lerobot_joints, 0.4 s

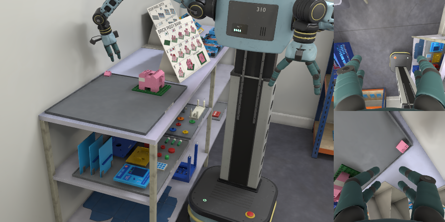R joints -22 123 -72 77 -12 52 -120, 77 -690 139, -30 10 -95, -66 -74 13, 39, tips 18 -28 131, 19 28 131, -19 27 131, -19 -28 131. L joints 106 49 -93 91 -79 98 -47, 505 236 319, 0 0 -100, 0 -100 0, 112, tips 19 66 131, 19 -66 131, -19 -66 131, -19 66 131. Torso joints 748. Base. Camera 1573 309 728, -81 -37 -45, -43 90 2
{"right_j1.pos": -21.6, "right_j2.pos": 122.8, "right_j3.pos": -72.2, "right_j4.pos": 77.3, "right_j5.pos": -12.2, "right_j6.pos": 52.1, "right_j7.pos": -120.2, "right_grip.pos": 35, "right_thumb_x.pos": 18.2, "right_thumb_y.pos": -27.7, "right_thumb_z.pos": 131.0, "right_index_x.pos": 18.6, "right_index_y.pos": 27.9, "right_index_z.pos": 131.0, "right_middle_x.pos": -18.6, "right_middle_y.pos": 27.3, "right_middle_z.pos": 130.9, "right_ring_x.pos": -18.6, "right_ring_y.pos": -27.7, "right_ring_z.pos": 130.9, "left_j1.pos": 106.1, "left_j2.pos": 48.5, "left_j3.pos": -93.4, "left_j4.pos": 91.3, "left_j5.pos": -79.1, "left_j6.pos": 98.3, "left_j7.pos": -46.6, "left_grip.pos": 100, "left_thumb_x.pos": 18.6, "left_thumb_y.pos": 66.1, "left_thumb_z.pos": 131.0, "left_index_x.pos": 18.6, "left_index_y.pos": -66.1, "left_index_z.pos": 131.0, "left_middle_x.pos": -18.6, "left_middle_y.pos": -66.1, "left_middle_z.pos": 131.0, "left_ring_x.pos": -18.6, "left_ring_y.pos": 66.1, "left_ring_z.pos": 131.0, "t1.pos": 748.1, "forward.pos": 0.0, "left.pos": 0.0, "turn_left.pos": 0.0}

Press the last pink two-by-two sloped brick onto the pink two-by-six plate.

{"right_j1.pos": -22.6, "right_j2.pos": 117.5, "right_j3.pos": -72.5, "right_j4.pos": 79.1, "right_j5.pos": -28.6, "right_j6.pos": 32.6, "right_j7.pos": -147.5, "right_grip.pos": 35, "right_thumb_x.pos": 18.1, "right_thumb_y.pos": -27.7, "right_thumb_z.pos": 131.0, "right_index_x.pos": 18.6, "right_index_y.pos": 27.9, "right_index_z.pos": 130.9, "right_middle_x.pos": -18.6, "right_middle_y.pos": 27.3, "right_middle_z.pos": 130.9, "right_ring_x.pos": -18.6, "right_ring_y.pos": -28.2, "right_ring_z.pos": 131.8, "left_j1.pos": 106.0, "left_j2.pos": 48.6, "left_j3.pos": -93.4, "left_j4.pos": 91.4, "left_j5.pos": -79.1, "left_j6.pos": 98.2, "left_j7.pos": -46.6, "left_grip.pos": 100, "left_thumb_x.pos": 18.6, "left_thumb_y.pos": 66.1, "left_thumb_z.pos": 131.0, "left_index_x.pos": 18.6, "left_index_y.pos": -66.1, "left_index_z.pos": 131.0, "left_middle_x.pos": -18.6, "left_middle_y.pos": -66.1, "left_middle_z.pos": 131.0, "left_ring_x.pos": -18.6, "left_ring_y.pos": 66.1, "left_ring_z.pos": 131.0, "t1.pos": 748.9, "forward.pos": 0.0, "left.pos": 0.0, "turn_left.pos": 0.0}
